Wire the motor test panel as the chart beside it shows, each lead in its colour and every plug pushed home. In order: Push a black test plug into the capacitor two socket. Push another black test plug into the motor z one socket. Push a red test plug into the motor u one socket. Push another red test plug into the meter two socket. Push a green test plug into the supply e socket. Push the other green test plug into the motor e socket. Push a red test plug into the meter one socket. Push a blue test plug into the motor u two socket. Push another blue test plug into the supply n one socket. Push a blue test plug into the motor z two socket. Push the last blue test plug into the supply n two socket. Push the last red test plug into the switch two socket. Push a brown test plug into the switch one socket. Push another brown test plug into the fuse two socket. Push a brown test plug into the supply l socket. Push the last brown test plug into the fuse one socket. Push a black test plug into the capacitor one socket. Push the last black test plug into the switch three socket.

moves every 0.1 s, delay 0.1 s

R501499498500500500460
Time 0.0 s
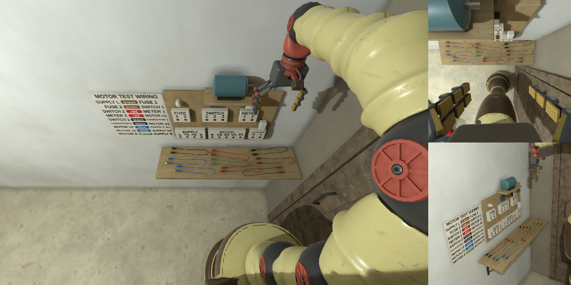C553 R557609369501600500600500504132e550528264

R498499494501500500460
R492500486501500500460
R479502480502500500500
R463505479503501500460
R452508482505501501460
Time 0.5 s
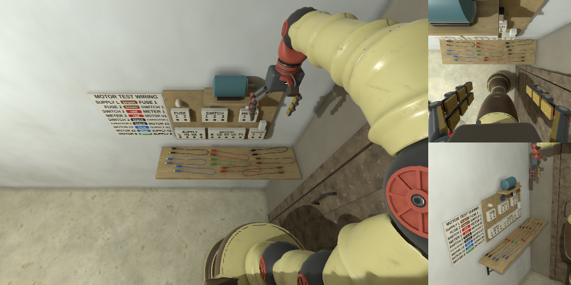C553 R548611362501600503600499504115e548528256

R447509487506501501460
R447510491507501501460
R447510493507501501460
R447511494507501502460
R447511494506501502460
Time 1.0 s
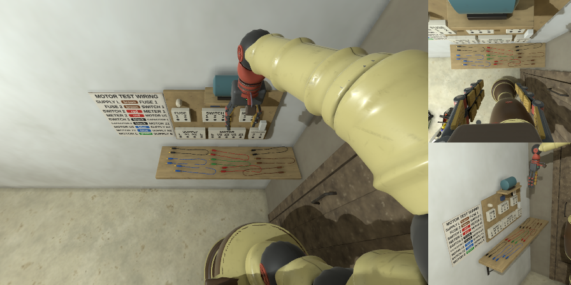C553 R521616358502599515600498501069e549528249

R447511494505501502460
R447510493504501502465
R454509493
R465506493501500502500
R480503495
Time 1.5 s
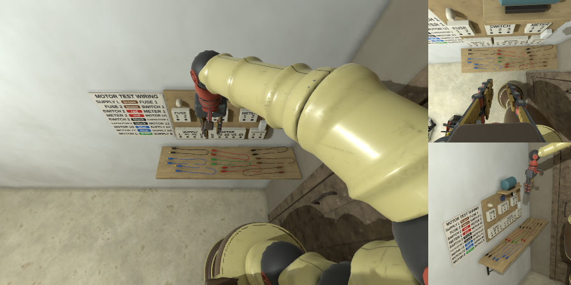C553 R496622355501598520600499500025e547529253

R493500497
hold
hold
hold
hold
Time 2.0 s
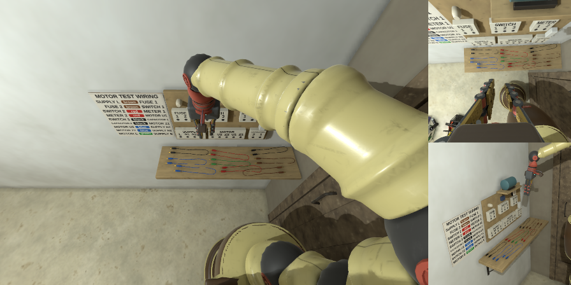C553 R494623355500598520600500500025e547529253

hold
R502497498
hold
hold
hold
